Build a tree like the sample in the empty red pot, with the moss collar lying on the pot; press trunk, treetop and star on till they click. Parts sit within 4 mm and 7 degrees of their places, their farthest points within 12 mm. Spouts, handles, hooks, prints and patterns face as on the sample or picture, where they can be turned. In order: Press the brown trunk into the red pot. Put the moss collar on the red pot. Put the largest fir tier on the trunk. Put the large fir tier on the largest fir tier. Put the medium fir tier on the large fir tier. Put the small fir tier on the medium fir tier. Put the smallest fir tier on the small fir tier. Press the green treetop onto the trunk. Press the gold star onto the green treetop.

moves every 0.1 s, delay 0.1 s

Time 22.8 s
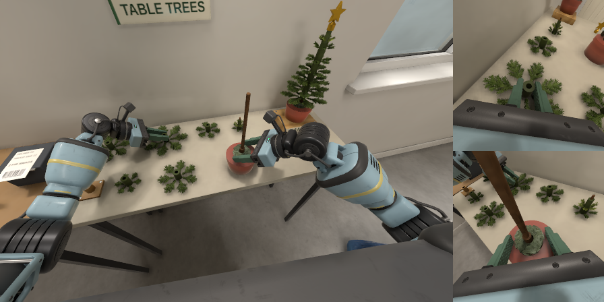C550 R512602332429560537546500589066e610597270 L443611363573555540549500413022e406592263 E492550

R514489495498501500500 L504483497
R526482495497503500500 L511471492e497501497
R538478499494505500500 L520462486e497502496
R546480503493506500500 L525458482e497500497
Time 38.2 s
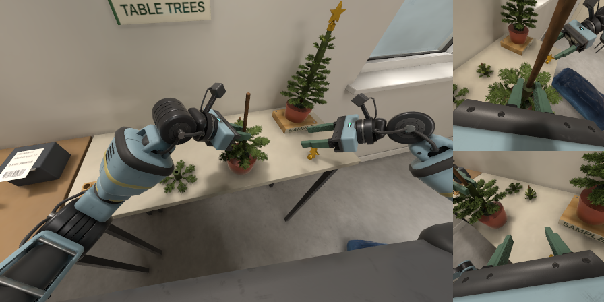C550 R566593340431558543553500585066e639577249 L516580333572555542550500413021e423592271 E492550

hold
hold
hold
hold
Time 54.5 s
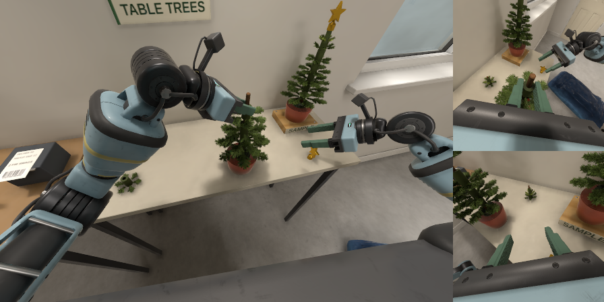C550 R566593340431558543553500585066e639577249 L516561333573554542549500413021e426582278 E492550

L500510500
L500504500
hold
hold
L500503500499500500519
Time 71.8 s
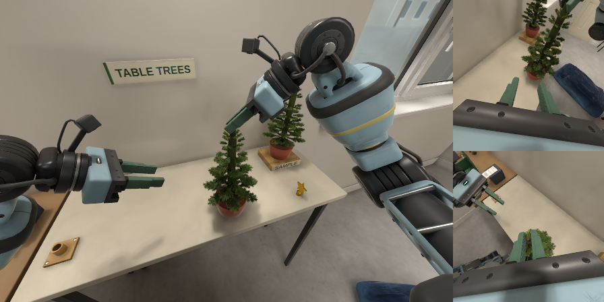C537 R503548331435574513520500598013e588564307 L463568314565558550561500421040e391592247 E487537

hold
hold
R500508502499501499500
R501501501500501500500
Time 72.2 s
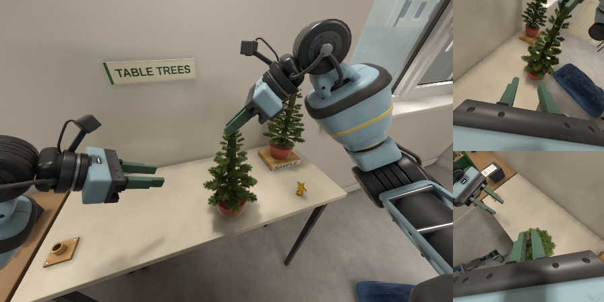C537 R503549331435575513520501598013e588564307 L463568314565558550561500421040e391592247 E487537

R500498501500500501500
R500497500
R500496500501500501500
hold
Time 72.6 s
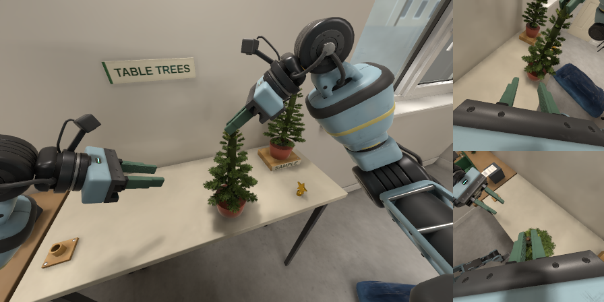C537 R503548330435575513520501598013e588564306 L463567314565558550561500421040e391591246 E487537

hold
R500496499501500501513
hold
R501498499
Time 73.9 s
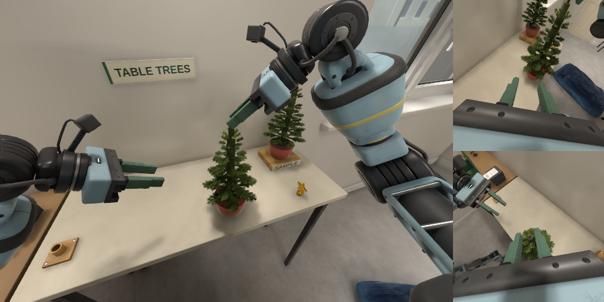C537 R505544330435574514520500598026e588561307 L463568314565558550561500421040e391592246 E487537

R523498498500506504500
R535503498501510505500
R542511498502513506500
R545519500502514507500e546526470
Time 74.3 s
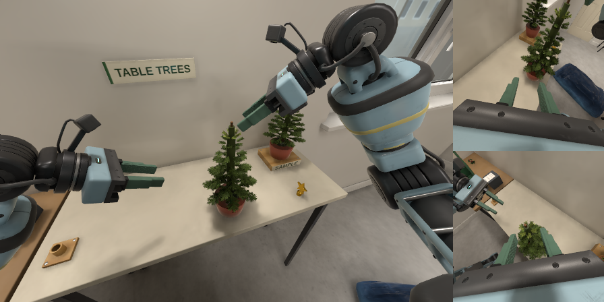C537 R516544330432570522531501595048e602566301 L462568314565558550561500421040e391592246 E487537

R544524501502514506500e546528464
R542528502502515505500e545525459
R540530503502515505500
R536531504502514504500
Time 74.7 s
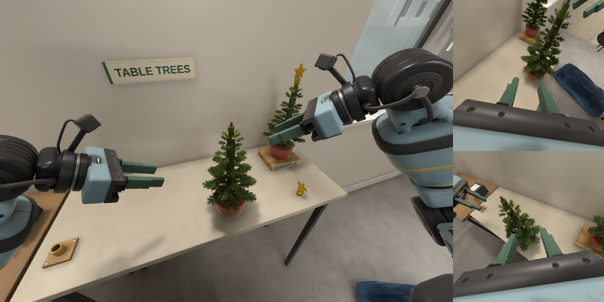C537 R535555330433563539552501586048e621577283 L462568314565558550561500421040e391592246 E487537

R533532504502514503500e536508452
R530534505502515502500 L500500500
R529536506502515502500e516518458
R528539507502515501500e505528462
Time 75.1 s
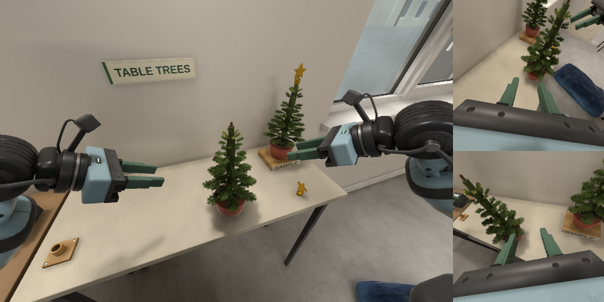C537 R549569332441558556569501572048e633583263 L463568314565558550561500421040e391592246 E487537

R528543508501516501500
R526545509500517501500
R524547510500518500500
R521546511500518499500
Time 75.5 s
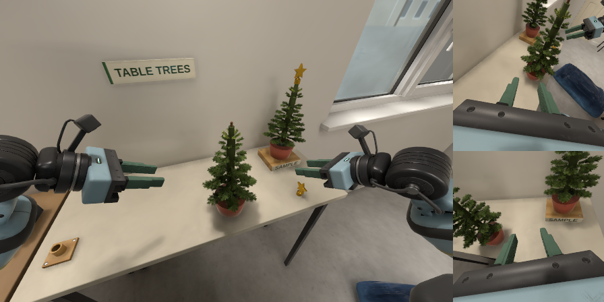C537 R561587336455556569584502553048e632596248 L463568314565558550561500421040e391592246 E487537

R518544511500517499500
R514536510499514499500
R510526507499510499500
R506515504499506499500
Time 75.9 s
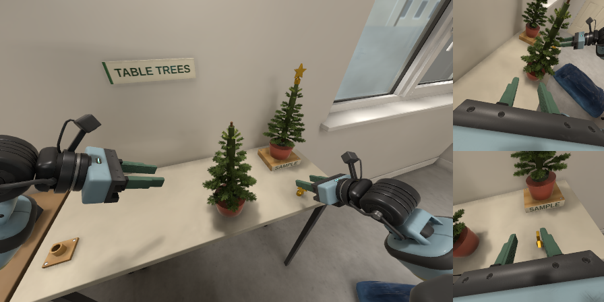C537 R568604340472557577594501533048e625605242 L463568314565558550561500421040e391592246 E487537

hold
R500501501
hold
R500500500
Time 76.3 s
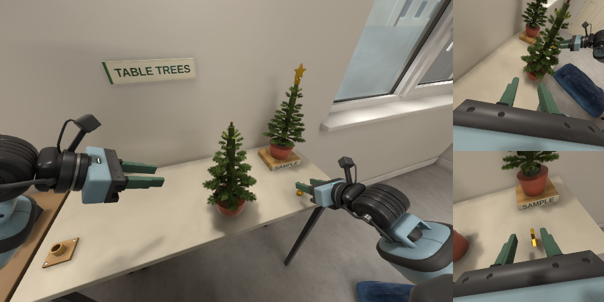C537 R569607341476558578595500530048e625606242 L463568314565558550561500421040e391592246 E487537

R501503501500501500494
R504508504501502500500
R504514507501502500500
R501519507
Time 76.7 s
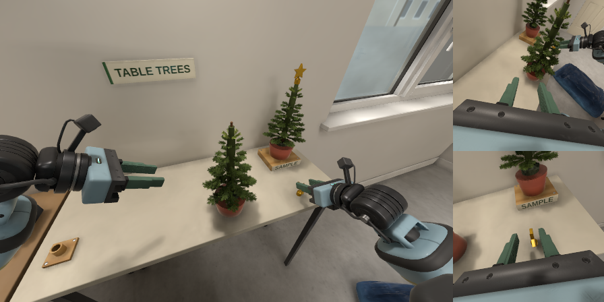C537 R570610342477557579596500528042e623608240 L463568314565558550561500421040e391592246 E487537

R499518506
R499515504
R500509502
hold
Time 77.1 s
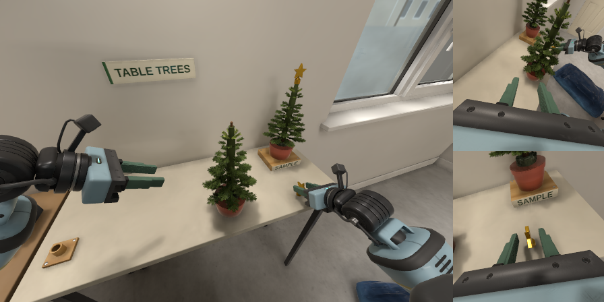C537 R570617344477557579596500528042e621610239 L463568314565558550561500421040e391592246 E487537

R499501500
hold
R500500500
R500500500500500500460
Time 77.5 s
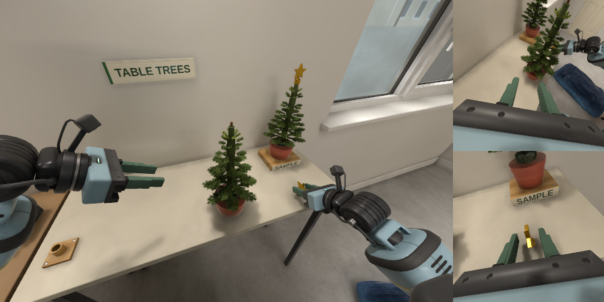C537 R570617344477557579596500528042e621610239 L463568314565558550561500421040e391592246 E487537

R500500500500500500460
R500500500500500500464
hold
hold
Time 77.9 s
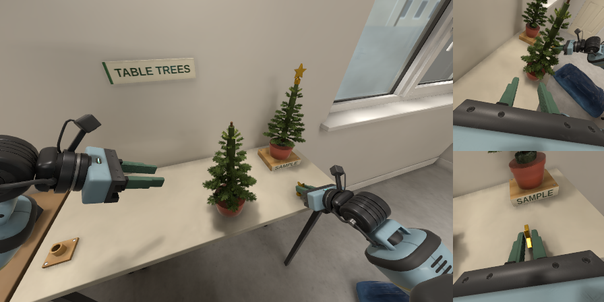C537 R570617344477557579596500528008e621610239 L463568314565558550561500421040e391592246 E487537

hold
R500495500500499500500
R499486500500496500500
R497476499500491500500
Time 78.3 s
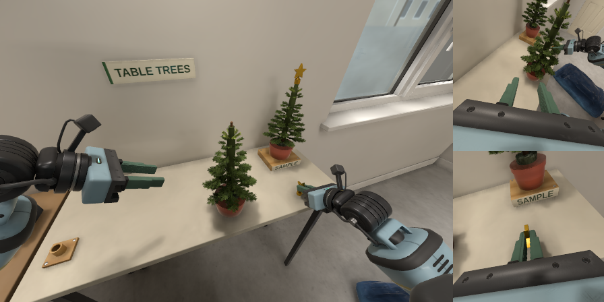C537 R569615344475557578595500530008e623608240 L463568314565558550561500421040e391592246 E487537

R494469497499486500500
R491464496499482500500
R489461495500481500500
R487461495500481500500
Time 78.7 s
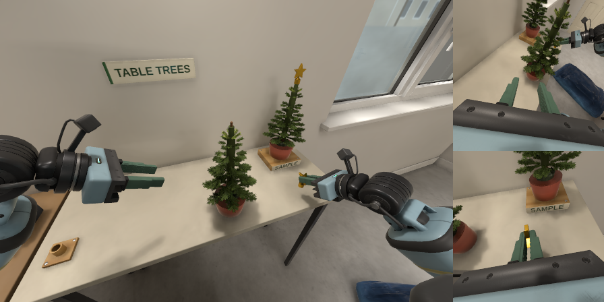C537 R566600342458558570586500552008e632595247 L463568314565558550561500421040e391592246 E487537

R485461494500482500500
R483460493500482500500
R481460491500481501500
R479460491500481501500
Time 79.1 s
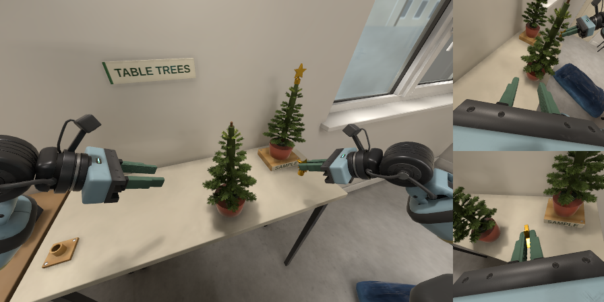C537 R559582340440557556568500573008e637583256 L463568314565558550561500421040e391592246 E487537

R477461490500482500500
R476461490500482500500
R474462489500482500500
R472462489500481500500
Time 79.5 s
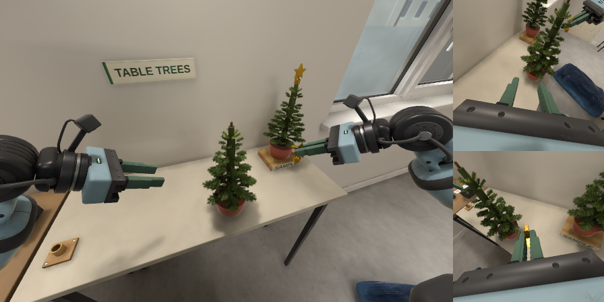C537 R548565335427557538546500589008e633576269 L463568314565558550561500421040e391592246 E487537

R470463489500481500500
R469464488500482501500
R468466488500482501500
R467468488500482500500
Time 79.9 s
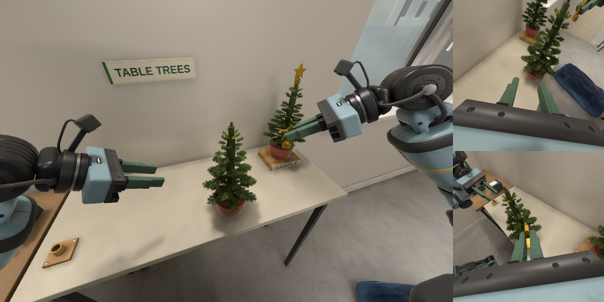C537 R535550330419557516519500598008e620573286 L463568314565558550561500421040e391592246 E487537

R466470489500482500500
R465473489500482500500
R464476489500482500500
R463479490500483500500
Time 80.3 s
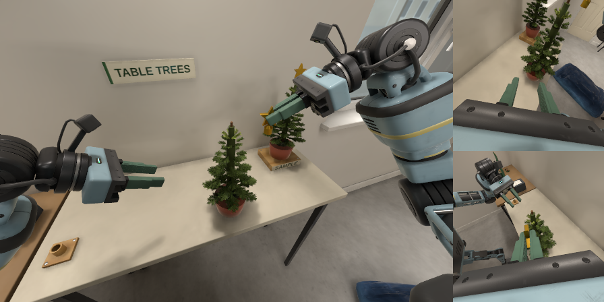C537 R519538325418557493491500600008e604565300 L463568314565558550561500421040e391592246 E487537

R464484492500483500500
R470490494500486501500
R478495497500490501500
R488499499500494500500
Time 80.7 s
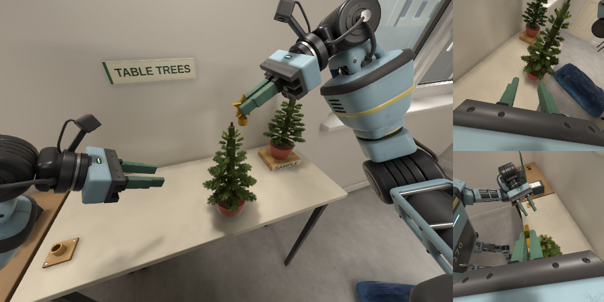C537 R506533323421557476471500596008e589561307 L463568314565558550561500421040e391592246 E487537

R495500500
hold
hold
R499501507
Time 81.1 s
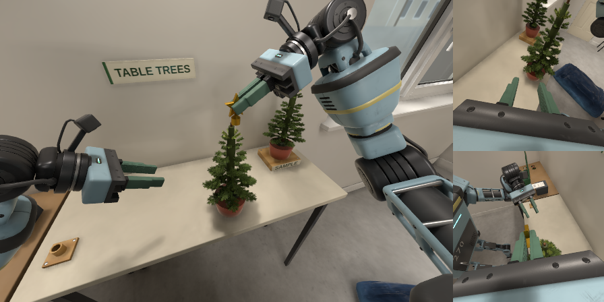C537 R505533323422557474469500595008e588560307 L463568314565558550561500421040e391592246 E487537

R497502514
R495503517
R495502515
R497502510
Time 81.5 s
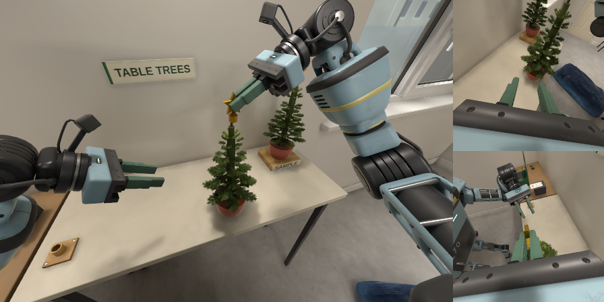C537 R503534329422557474469501595008e585559308 L463568314565558550561500421040e391592246 E487537

R499503504
R500505501
R501506500
R500507500
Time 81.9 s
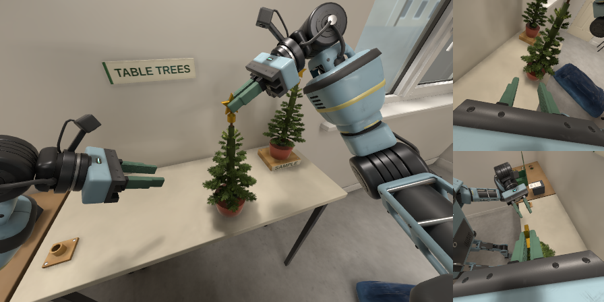C537 R503536330422557474469500595008e585560308 L463568314565558550561500421040e391592246 E487537

R500508500
R500509500
R500507500
R500504500
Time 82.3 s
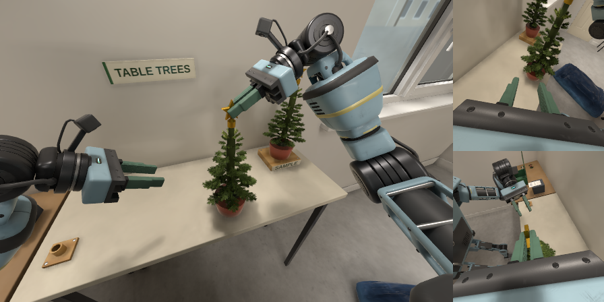C537 R503539330422557474469500595008e586562307 L463568314565558550561500421040e391592246 E487537

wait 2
R499509501501500497500
R499514502501500496500
R499517503500500495500
R499520503500500494500
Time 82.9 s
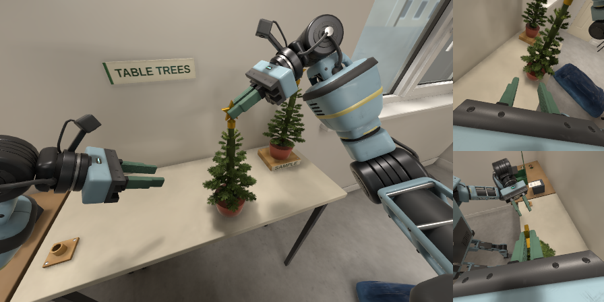C537 R503539331422557475469500595008e586562308 L463568314565558550561500421040e391592247 E487537

R499521503
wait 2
R498524503500500493500
R498527504
R498529504500500492500
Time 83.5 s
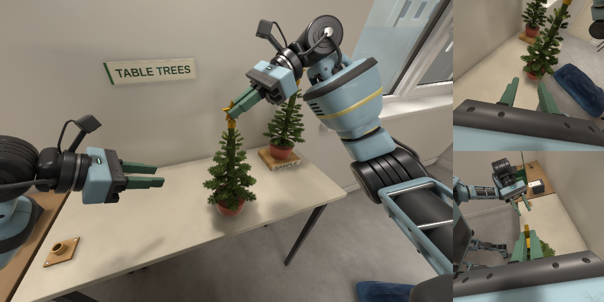C537 R503539331422557475469499595008e586562308 L463568314565558550561500421040e391592247 E487537

R498531504
R497527504
hold
hold
R498514502499500497500
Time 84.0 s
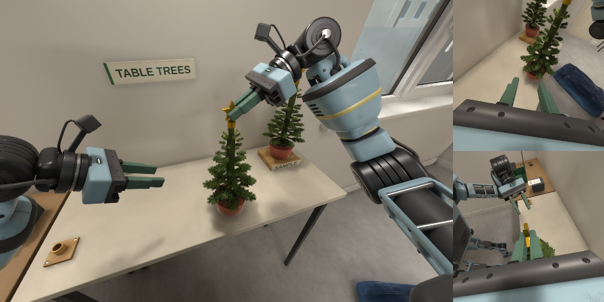C537 R503540331423558475469500595008e586562308 L463568314565558550561500421040e391592247 E487537

R499504501499500499500e496504500
R498499500499500500500
R499497499500500501500
hold
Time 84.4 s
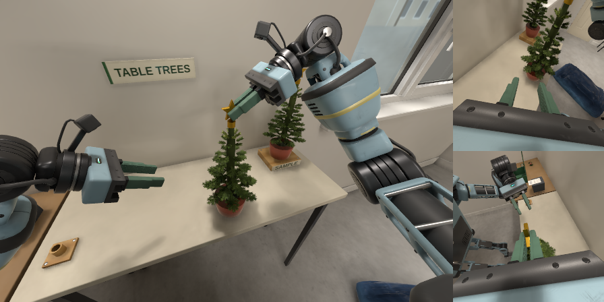C537 R503540330423558474469501595008e585562307 L463568314565558550561500421040e391591246 E487537

R500496500
hold
hold
R500497499
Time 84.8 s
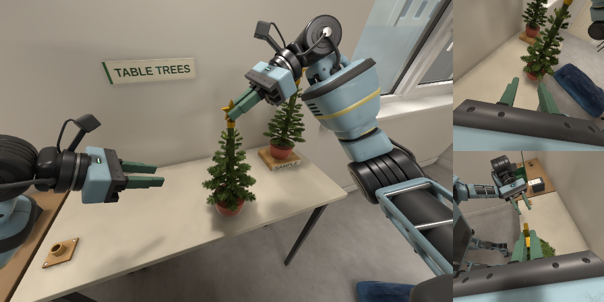C537 R503540330423558474469500595008e585562307 L463568314565558550561500421040e391591246 E487537

hold
hold
hold
R501497500500500501528
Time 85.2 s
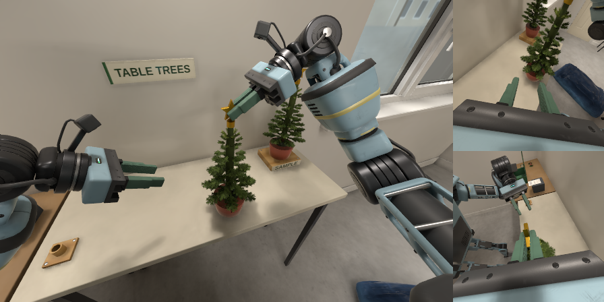C537 R503540330423558474469500595008e585563307 L463568314565558550561500421040e391592246 E487537

hold
hold
R500503500
hold
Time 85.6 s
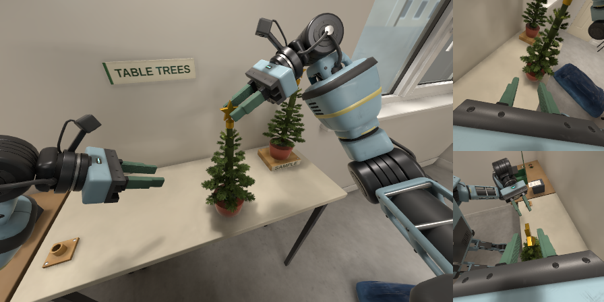C537 R503539330422557475469500595036e585562307 L463568314565558550561500421040e391592246 E487537

hold
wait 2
R502500501500500500540
R509495503500500500540
R519490503500500500538
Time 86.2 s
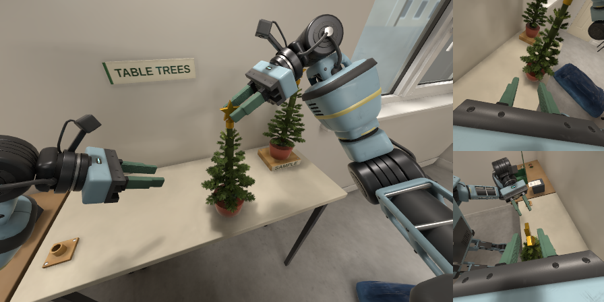C537 R505538331422557474469500595057e586562307 L463568314565558550561500421040e391592246 E487537

R529485495
R534481485
R534480477e529491492
R530483475e532489490
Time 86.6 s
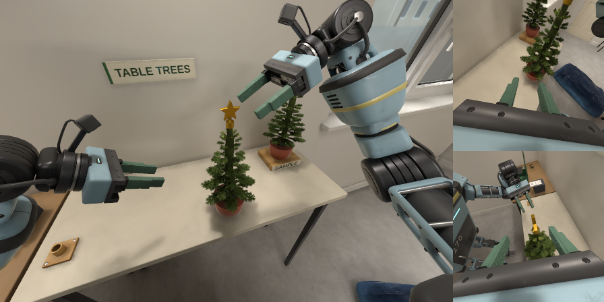C537 R516532327422557475469500595080e595559305 L463568314565558550561500421040e391592246 E487537

R522488480e525492491
R515492486e513496495
R507496493
hold
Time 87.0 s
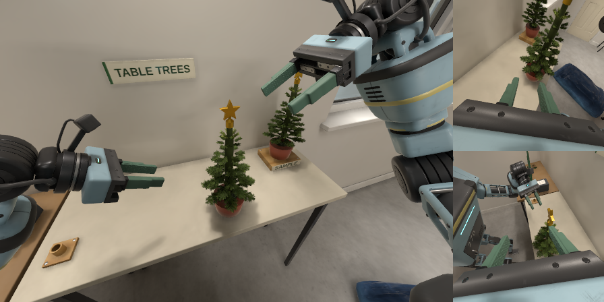C537 R525526319422557475469500595080e602557302 L463567314565558550561500421040e391591246 E487537

hold
hold
R500500500
hold
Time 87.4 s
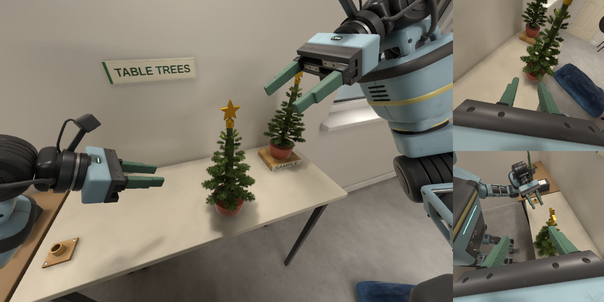C537 R525526319422557475469500595080e602557302 L463567314565558550561500421040e391591246 E487537

hold
hold
hold
hold
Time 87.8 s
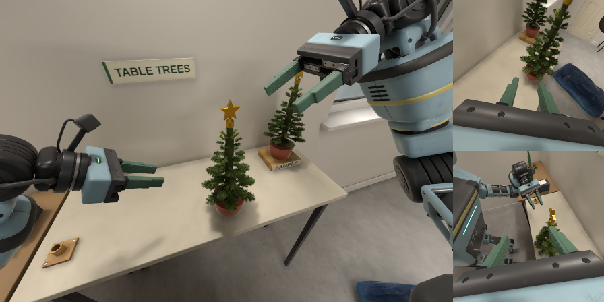C537 R525526319422557474469500595080e602557302 L463567314565558550561500421040e391591246 E487537

done
